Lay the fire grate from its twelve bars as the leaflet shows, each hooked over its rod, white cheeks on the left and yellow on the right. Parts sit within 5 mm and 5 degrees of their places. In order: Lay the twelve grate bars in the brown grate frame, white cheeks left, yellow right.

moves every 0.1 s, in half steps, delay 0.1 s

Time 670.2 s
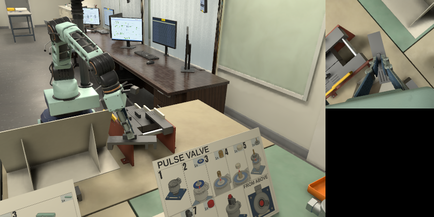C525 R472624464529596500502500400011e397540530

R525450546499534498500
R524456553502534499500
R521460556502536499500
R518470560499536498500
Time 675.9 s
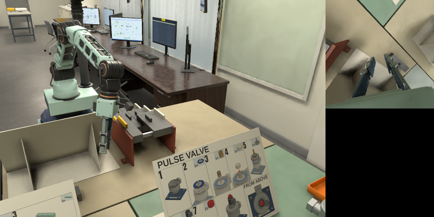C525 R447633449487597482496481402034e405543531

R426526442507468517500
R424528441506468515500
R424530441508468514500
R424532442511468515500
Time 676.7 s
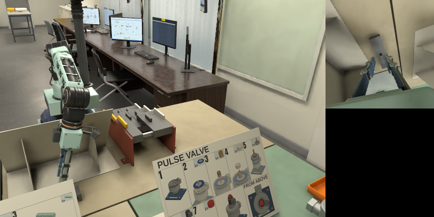C525 R415646425473595486544499410034e397563513

R489516494
hold
R502500499
hold
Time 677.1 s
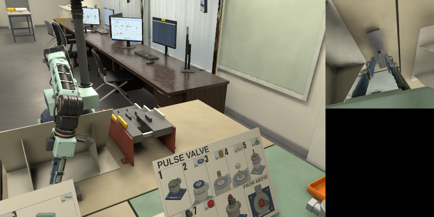C525 R411650423472595486548501412034e395565511

R500502500
R496516495501500502500
R490530491
R490538491
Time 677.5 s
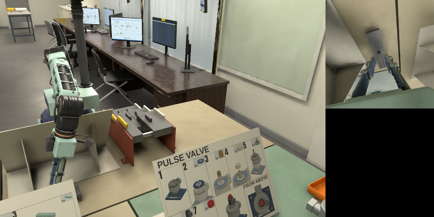C525 R411652422472595486548501412034e396567511

R488538492
R491528495
R495516498
R497506499
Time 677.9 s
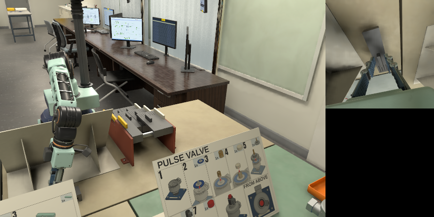C525 R409659421472595486548502412034e395571509

hold
hold
hold
R500500500500500500466
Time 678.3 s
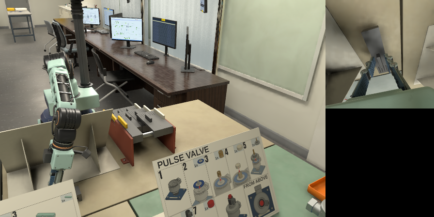C525 R408660420472595486548502412034e395571509

R500500500
hold
hold
hold
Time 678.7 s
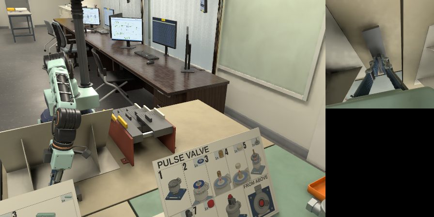C525 R408660421472595486548502412012e395571509

hold
R503488501
R503470503
R510440509
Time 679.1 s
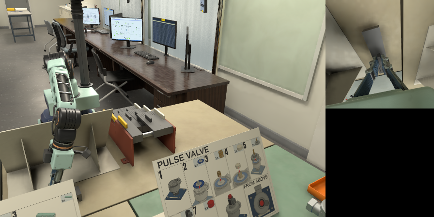C525 R408660421472595486548502412011e395571509

R516406517
R525386529
R529388538
R532398541
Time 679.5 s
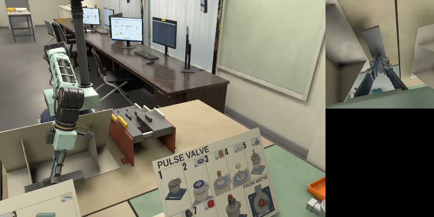C525 R412642425472595486548502412011e395562513

R531402539
R531402539
R530402542
R532402545
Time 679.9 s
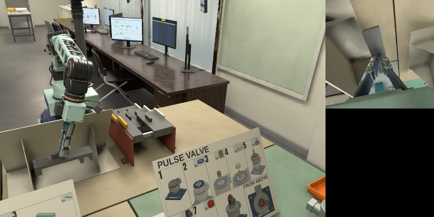C525 R419622433472595487548502412011e397551520

R532402547
R533404549
R533408554
R532414558500502500500
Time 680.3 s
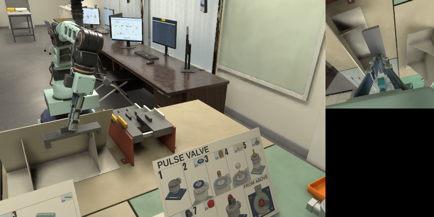C525 R426605442472595486548502412011e400544527

R534418566500506500500
R537432574500514500500
R540446581500524500500
R540462581500530500500
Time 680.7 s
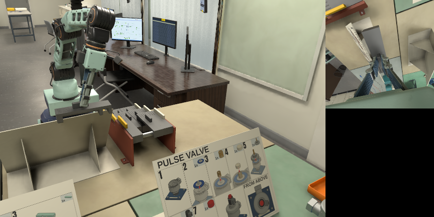C525 R435587458471595489540502408011e402539534

R537478575498534501500
R534488568500536500500
R535494564501536502500
R534498557501534502500
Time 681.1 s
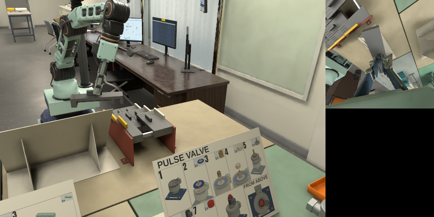C525 R443584474469595496514501401011e406536540

R535500555500534500500
R536502550500536500500
R534506546500536500500
R534512540500534500500
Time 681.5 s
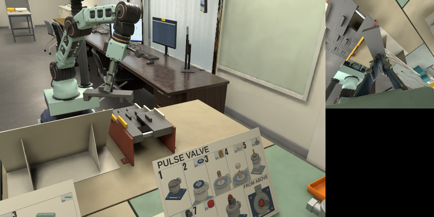C525 R452586485469595505486500401011e411538542

R534514540500534500500
R535518538500536500500
R535526533502534499500
R534532531503534501500
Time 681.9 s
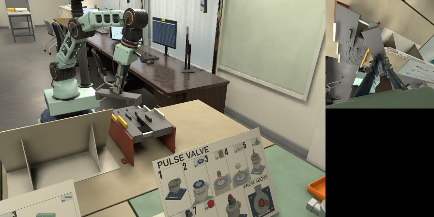C525 R460591493471595513460500408011e415539543

R531534528501536502500
R533536528500536500500
R533538528500534500500
R532540526500534500500
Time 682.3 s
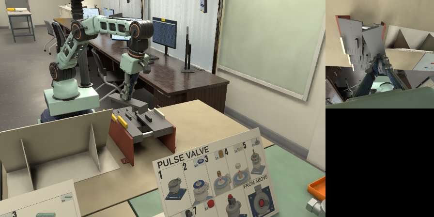C525 R467601499476595520436500423011e417542543

R532542526500534500500
R531542524500534500500
R531546524500534500500
R525542518500526500500
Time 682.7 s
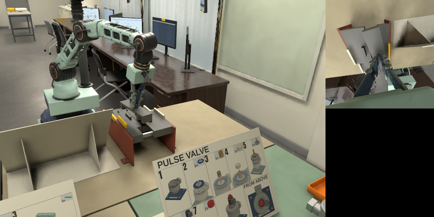C525 R474613504482595525418499443011e419542544

R513534510501516502500
R504520505
R501510502
R501500502
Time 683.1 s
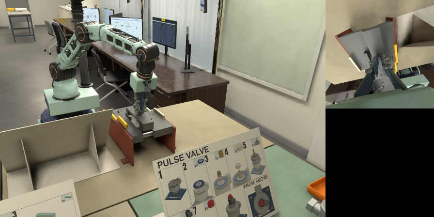C525 R477621506484595527412499452011e421544544

hold
hold
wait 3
R496490502
hold
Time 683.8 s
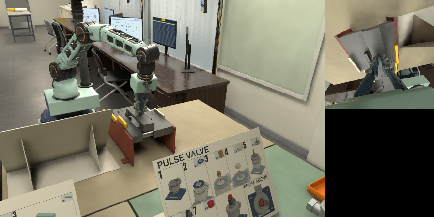C525 R478622506484595527413499452011e421544544

hold
hold
R497498503502502499500
R496504506
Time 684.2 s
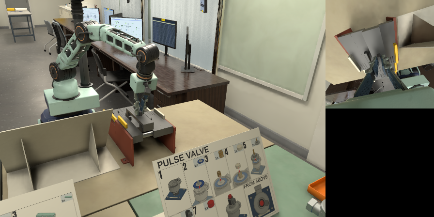C525 R477622506484595527413499452011e421544544

R496514506
R499522503
R500528500
R500526500
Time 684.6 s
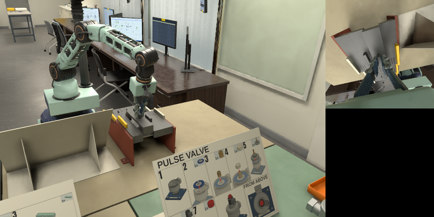C525 R477626507485595527412500452011e420543544

R498520501
R498510501500502500500
R498500501
R498494501
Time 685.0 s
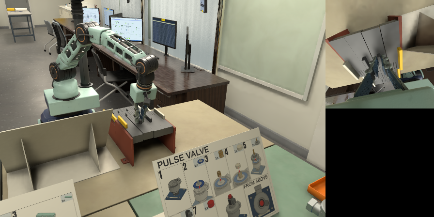C525 R477633507485595527412499453011e421545543

hold
hold
R498500501500500500536
hold
hold
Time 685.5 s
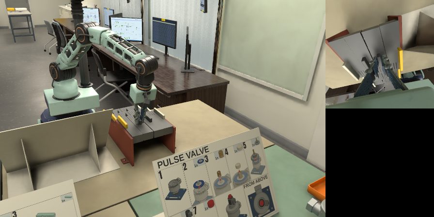C525 R477633507485595527412500453012e421545543

hold
hold
hold
R500490500
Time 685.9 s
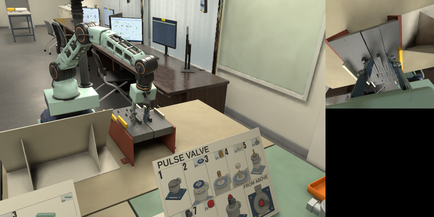C525 R477633507485595527412500453048e421545543

R498470501
R496442502498498496500
R493416505495494493500
R487412510488490487500
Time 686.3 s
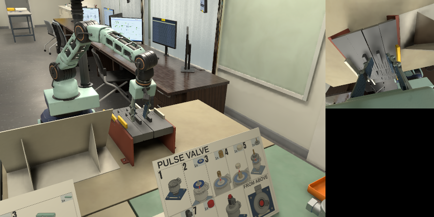C525 R476626508486595527412500452048e420542544

R484426513484486483500
R481444517481482480500
R480464515478482479500
R476476516476482478500
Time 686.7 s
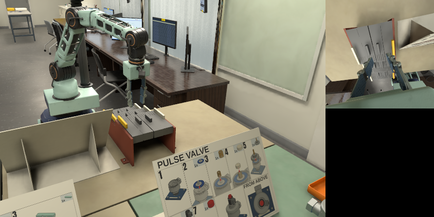C525 R473610510496599515418505443048e408528554

R476484516476480479500
R479488517475480480500
R481490517475482482500
R478488515476482484500
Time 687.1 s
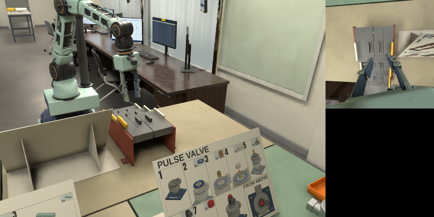C525 R468606514511599497428506431048e392517569

R479484513476484484500
R483478511479486487500
R490472508486492493500
R497478503495496498500
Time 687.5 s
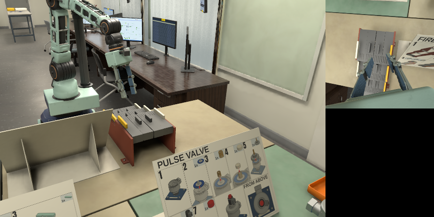C525 R464603517524595482438501422048e379513581

hold
R500498500500500500500
hold
hold
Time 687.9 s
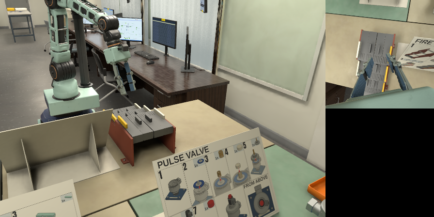C525 R464600517526594480439500421048e377512583

hold
hold
R501502497
hold
hold
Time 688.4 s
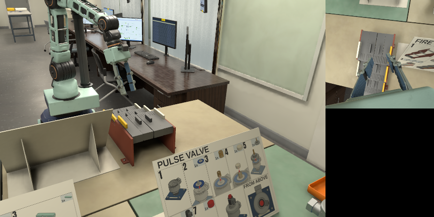C525 R464600517526594480439500421048e377512583

hold
hold
hold
hold
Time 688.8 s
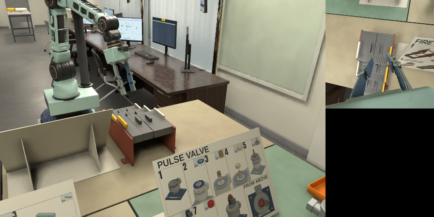C525 R464600517526594480439500421048e377512583

hold
hold
hold
hold
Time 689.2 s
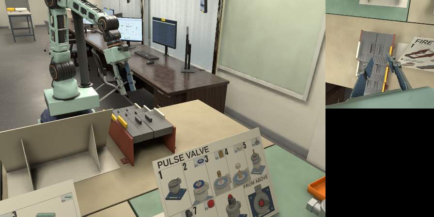C525 R464600517526594480439500421048e377512583

done
